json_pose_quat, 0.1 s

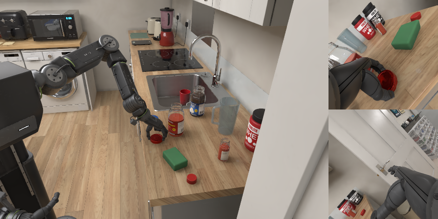R 445 -17 141, 31 95 0, 95 -31 0, 81, tips 12 -31 89, 18 110 90, 3 111 91, -11 111 88, -26 106 69. L 348 488 21, 0 0 -100, -82 -58 0, 53, tips 13 -8 104, 20 -73 105, 5 -74 105, -8 -34 52, -17 -33 47. Camera 875 -180 680, -50 70 -51, 81 58 0
{"right": {"position": [0.445, -0.017, 0.141], "rotation": [0.416, -0.572, -0.415, -0.572], "gripper": 0.081, "thumb": [0.012, -0.031, 0.089], "index": [0.018, 0.110, 0.090], "middle": [0.003, 0.111, 0.091], "ring": [-0.011, 0.111, 0.088], "little": [-0.026, 0.106, 0.069]}, "left": {"position": [0.348, 0.488, 0.021], "rotation": [0.001, 0.888, -0.459, 0.000], "gripper": 0.053, "thumb": [0.013, -0.008, 0.104], "index": [0.020, -0.073, 0.105], "middle": [0.005, -0.074, 0.105], "ring": [-0.008, -0.034, 0.052], "little": [-0.017, -0.033, 0.047]}}

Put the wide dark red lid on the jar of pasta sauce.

{"right": {"rotation": [0.416, -0.572, -0.415, -0.573], "thumb": [0.012, -0.032, 0.089], "middle": [0.003, 0.111, 0.090], "little": [-0.026, 0.105, 0.070]}, "left": {"position": [0.348, 0.488, 0.071], "rotation": [0.002, 0.901, -0.433, 0.000], "gripper": 0.038, "thumb": [0.014, -0.028, 0.102], "index": [0.019, -0.063, 0.105], "middle": [0.005, -0.063, 0.104], "ring": [-0.008, -0.034, 0.050], "little": [-0.017, -0.033, 0.045]}}
